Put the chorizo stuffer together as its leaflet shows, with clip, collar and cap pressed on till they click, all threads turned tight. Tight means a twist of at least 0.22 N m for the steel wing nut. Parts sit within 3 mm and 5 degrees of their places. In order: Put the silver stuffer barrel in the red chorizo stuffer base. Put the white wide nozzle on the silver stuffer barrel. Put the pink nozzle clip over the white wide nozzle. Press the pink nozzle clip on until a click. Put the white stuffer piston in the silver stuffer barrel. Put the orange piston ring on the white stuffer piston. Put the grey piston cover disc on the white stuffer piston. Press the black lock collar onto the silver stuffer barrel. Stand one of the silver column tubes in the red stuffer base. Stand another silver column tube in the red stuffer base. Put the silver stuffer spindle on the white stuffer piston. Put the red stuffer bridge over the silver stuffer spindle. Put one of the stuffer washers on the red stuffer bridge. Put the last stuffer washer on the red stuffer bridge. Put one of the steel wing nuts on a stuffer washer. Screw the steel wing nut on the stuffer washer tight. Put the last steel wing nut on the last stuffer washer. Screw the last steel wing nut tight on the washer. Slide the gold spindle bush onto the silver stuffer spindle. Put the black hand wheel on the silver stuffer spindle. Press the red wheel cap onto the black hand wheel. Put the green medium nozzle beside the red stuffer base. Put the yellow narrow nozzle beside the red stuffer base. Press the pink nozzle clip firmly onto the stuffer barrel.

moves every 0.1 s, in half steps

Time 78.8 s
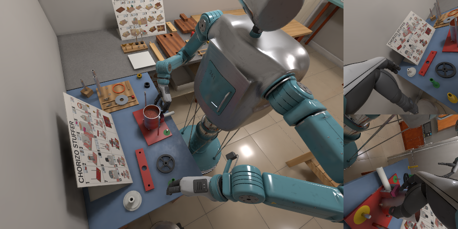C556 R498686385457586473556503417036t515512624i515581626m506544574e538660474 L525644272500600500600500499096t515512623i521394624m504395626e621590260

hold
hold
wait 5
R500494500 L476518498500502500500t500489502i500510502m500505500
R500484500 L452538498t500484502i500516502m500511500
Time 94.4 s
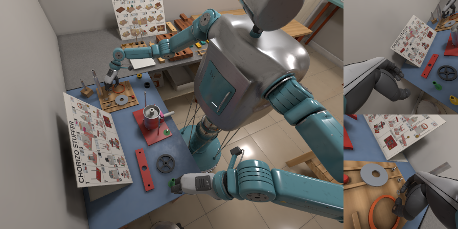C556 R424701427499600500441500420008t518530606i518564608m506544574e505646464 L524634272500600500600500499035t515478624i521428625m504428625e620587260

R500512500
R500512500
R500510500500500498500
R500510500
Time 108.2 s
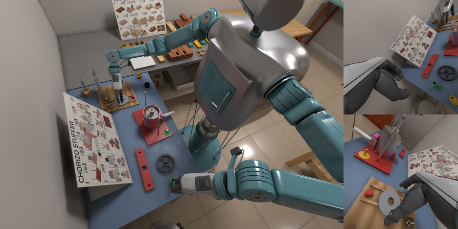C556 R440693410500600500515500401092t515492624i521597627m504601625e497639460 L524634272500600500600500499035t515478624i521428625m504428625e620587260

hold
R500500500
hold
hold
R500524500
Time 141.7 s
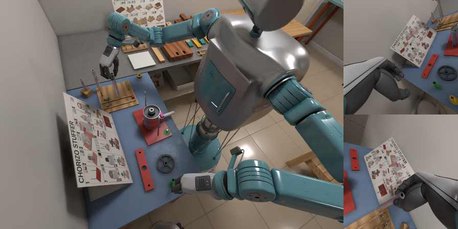C556 R445637391500600499444499417008t515535623i523558625m505558625e490628462 L524634272500600500600500499035t515478624i521428625m504428625e620587260

R592464435t501515495i498491496m500493497
R592464435500498500500t501516495
R592464433
R592464433498498500500t502516494
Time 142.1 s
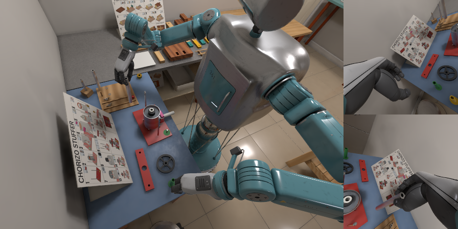C556 R464630377499600499445499416008t515535624i523558625m505558625e488628453 L524634272500600500600500499035t515478624i521428625m504428625e620587260

R592462435e480472450
R592462435e471444460
R592464435500498500500e469430457
R592464435e474426450
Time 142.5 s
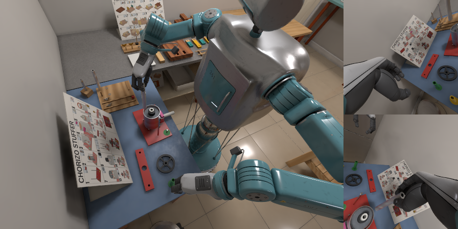C556 R483622363498600499446498416008t515535623i523558625m505558625e483619443 L524634272500600500600500499035t515478624i521428625m504428625e620587260

R587466439498498498500e480426446
R577468446498498498500e486428447
R560480459e493444457
R538492473
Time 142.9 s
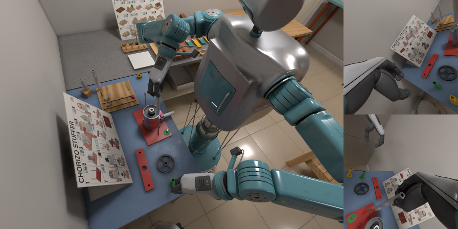C556 R498617353499600498447498415008t515535623i523558625m505558625e480604432 L524634272500600500600500499035t515478624i521428625m504428625e620587260

R519502485
R506508495
R500508498
R500504500
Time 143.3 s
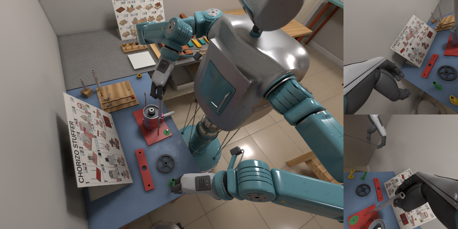C556 R499618352499600498447498415008t515535623i523558625m505558625e481604430 L524634272500600500600500499035t515478624i521428625m504428625e620587260

hold
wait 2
R500502502
R498504500
R498506500
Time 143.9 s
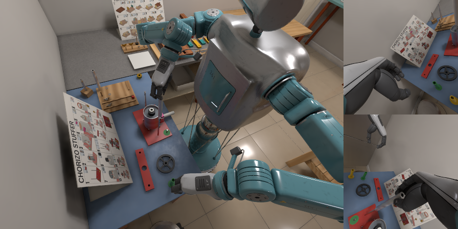C556 R499619352499600498447498415008t515535623i523558625m505558625e481605430 L524634272500600500600500499035t515478624i521428625m504428625e620587260

R498506500
R498506500
R498504500
R498504500
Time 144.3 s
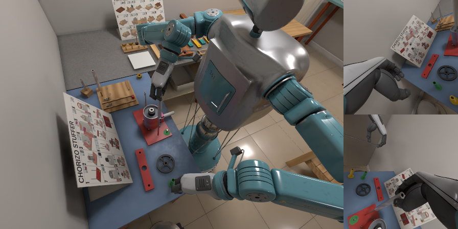C556 R499620352499600498447498415008t515535623i523558625m505558625e481606431 L524634272500600500600500499035t515478624i521428625m504428625e620587260

R500506500
R500506500
R500504500
R500504500
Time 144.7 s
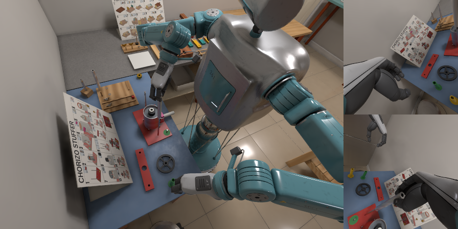C556 R499621352499600498447498415008t515535623i523558625m505558625e481606431 L524634272500600500600500499035t515478624i521428625m504428625e620587260

R502506500
R500506500
R500508500
R500510500
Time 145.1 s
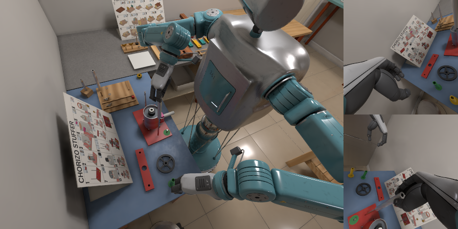C556 R499622352499600498447498415008t515535623i523558625m505558625e481607431 L524634272500600500600500499035t515478624i521428625m504428625e620587260

R500510500
R500508500
R500508500
R500506500
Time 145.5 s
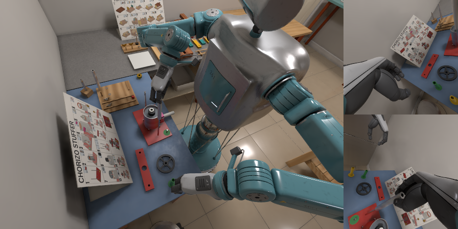C556 R499624352499600498447498415008t515535623i523558625m505558625e481609432 L524634272500600500600500499035t515478624i521428625m504428625e620587260

R500504500
hold
hold
hold
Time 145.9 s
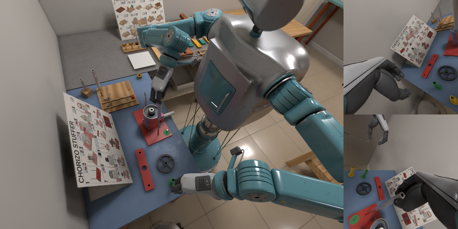C556 R499625352499600498447498415008t515535623i523558625m505558625e481609432 L524634272500600500600500499035t515478624i521428625m504428625e620587260

R500522500
R500546500
R502562502
R502568502t501515495i499490496
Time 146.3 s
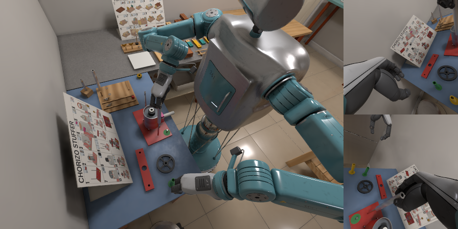C556 R499635352499600498447498415008t515535623i523558625m505558625e482614434 L524634272500600500600500499035t515478624i521428625m504428625e620587260

R502574500
R500576500
R500574500
R502574502e512532521
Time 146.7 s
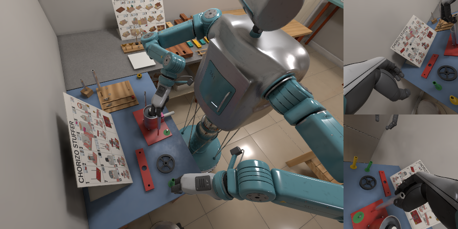C556 R499649352500600498447498415008t514535623i524557625m506558625e485623438 L524634272500600500600500499035t515478624i521428625m504428625e620587260

R502574502
R500572500
R500560500
R500548500t503516495
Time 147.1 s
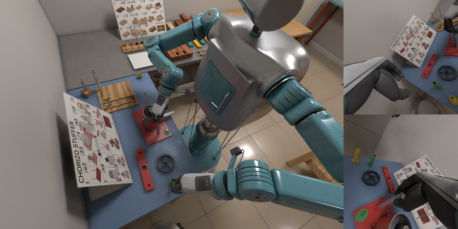C556 R499663352499600498447498415008t514535623i524557625m506558625e488629442 L524634272500600500600500499035t515478624i521428625m504428625e620587260

R500532500
R500520500
hold
R500502500
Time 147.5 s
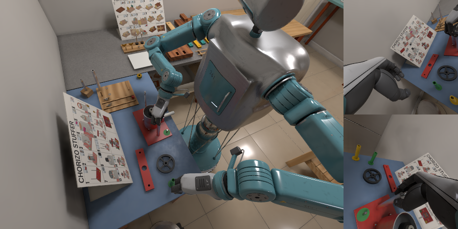C556 R499668352499600498447498415008t514535624i524557625m506558625e489632443 L524634272500600500600500499035t515478624i521428625m504428625e620587260

hold
hold
Rt502508497i499495498m500496498
Rt499500500i500499500m500499500
Rt500499500i500501500m500501500
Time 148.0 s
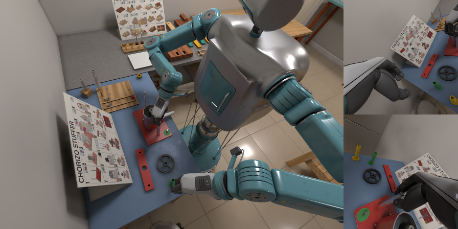C556 R499668352499600498447498415010t514533624i525558625m506558625e489632443 L524634272500600500600500499035t515478624i521428625m504428625e620587260

Rt500499500i500502500m500502500
Rt500499500i500502500m500503500
Rt500498500i500503500m500503500
Rt500492500i500509500m500509500
Rt501491500i500510500m500510500
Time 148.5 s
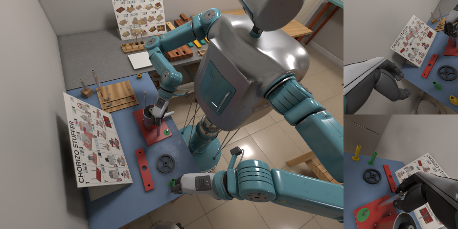C556 R499668352499600498447498415019t514530624i525563625m506564625e489632443 L524634272500600500600500499035t515478624i521428625m504428625e620587260

Ri499508500
Rm501503500
Rt500498500m501501500
hold
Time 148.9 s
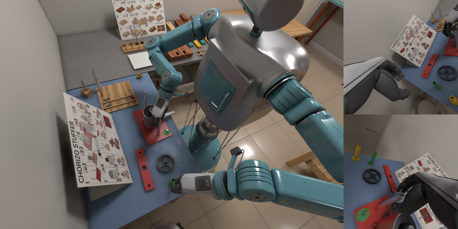C556 R499668352499600498447498415033t515523624i524571625m506571625e489632443 L524634272500600500600500499035t515478624i521428625m504428625e620587260

R500488500
R500466500
R494442505
R485424513
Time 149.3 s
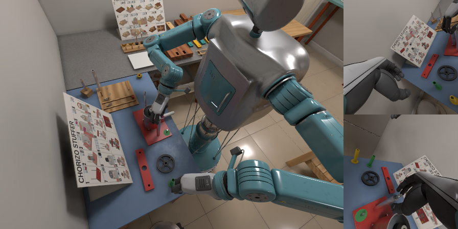C556 R498660353499600498447498415034t515522624i524571625m507571625e488629442 L524634272500600500600500499035t515478624i521428625m504428625e620587260

R461434531500504500500e480456526
R434466553500506500500
R414492567500508500500
R408502573502508500500
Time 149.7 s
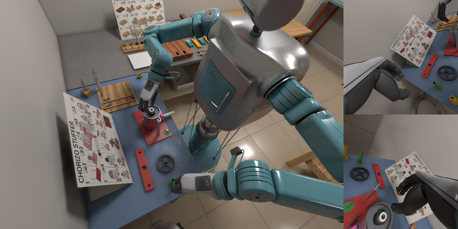C556 R484653364499600498443498418034t515522624i524571625m507571625e485622453 L524634272500600500600500499035t515478624i521428625m504428625e620587260

R408504573502508500500
R408502571500508500500
R410502573500510500500
R410504573500510500500
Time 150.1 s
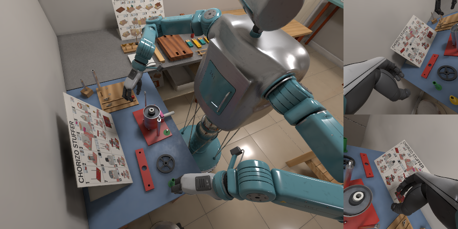C556 R465654379499600498438498422034t515522624i524571625m507571625e488618469 L524634272500600500600500499035t515478624i521428625m504428625e620587260

R408504573502508500500e514474551
R408502573502508500500e513474543
R408502571500508500500e511478535
R410502571500508500500
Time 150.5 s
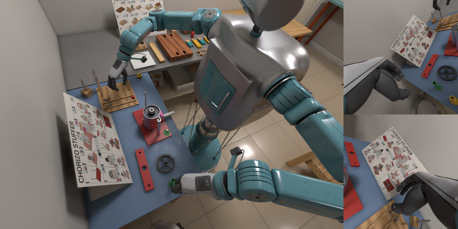C556 R446654394500600499434499425034t515522624i524571625m507571625e491613479 L524634272500600500600500499035t515478624i521428625m504428625e620587260

R410502571500510500500
R408502573500510500500
R408502573502508500500
R408502573502508502500
